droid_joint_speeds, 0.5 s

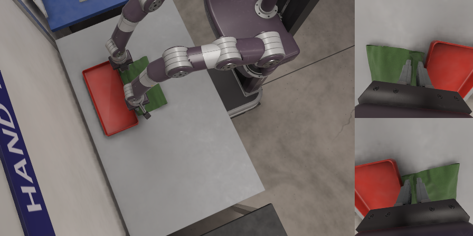R joints -10 69 12 65 0 34 -80, 548 -108 37, 1 0 -100, -100 1 -1, 18. L joints -11 75 -1 72 0 34 -80, 550 94 38, 0 0 -100, 100 -1 0, 18. Torso joints 794. Base. Camera 524 512 1462, -7 -21 -98, -92 39 -1

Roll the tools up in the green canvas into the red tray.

[0.03, -0.25, 0.07, 0.23, 0.00, -0.05, -0.03, 0.81, -0.05, -0.27, 0.07, 0.29, 0.00, -0.09, 0.05, 0.81, 0.000, 0.000, 0.000, 0.000]
